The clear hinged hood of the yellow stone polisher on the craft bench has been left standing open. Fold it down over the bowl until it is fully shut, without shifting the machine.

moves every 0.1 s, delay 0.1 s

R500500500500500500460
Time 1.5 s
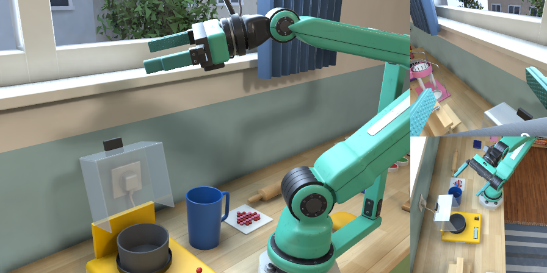C521 R475526416403522497494487599110

R500503501500500493460
R500508503501501481460
R497515507501503478460
R493521513500505484465
R487531521500508492500
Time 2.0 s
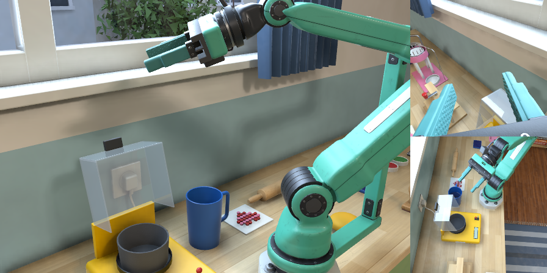C521 R474530418408540499494487599041

R480542531500511495500
R476552538501512492500
R474558541500513485500
R474559539499511480500
R474556535498509479500
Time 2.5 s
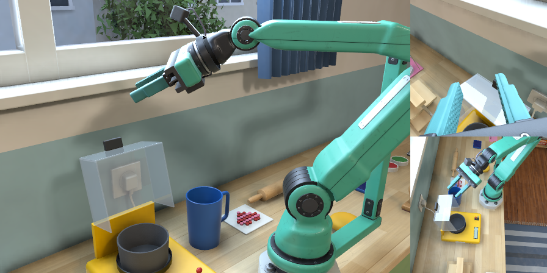C521 R465550432417554513507487599041

R476547527498506482500
R479535519498504488500
R485522511499502493500
hold
hold
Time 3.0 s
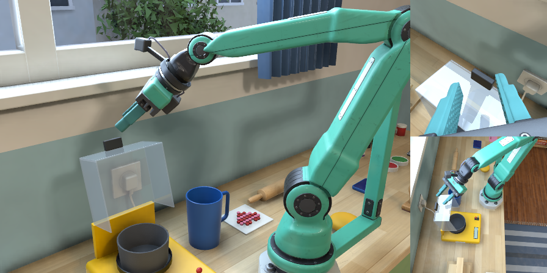C521 R457564439428568516511488599041

hold
hold
R493508502
R486516504
R481523505
R480524505
